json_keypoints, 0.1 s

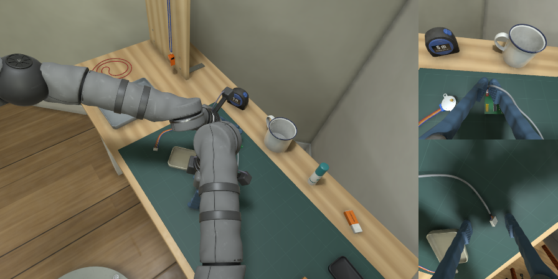R 556 -132 799, -7 12 -99, -85 -53 0, 68. L 775 -97 831, 67 -23 -71, -33 -94 -1, 2. Camera 304 -325 1496, 48 33 -81, 64 -76 7
{"right": {"points": [564.8, -146.0, 918.1, 593.2, -108.6, 799.3, 518.9, -155.0, 799.2]}, "left": {"points": [694.6, -69.7, 916.0, 770.9, -107.6, 830.8, 778.2, -86.7, 830.9]}}

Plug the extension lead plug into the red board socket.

{"right": {"points": [563.8, -146.6, 918.0, 592.0, -109.2, 799.2, 517.6, -155.6, 799.3]}, "left": {"points": [694.6, -69.6, 916.0, 771.3, -106.6, 830.7, 778.0, -87.4, 830.9]}}
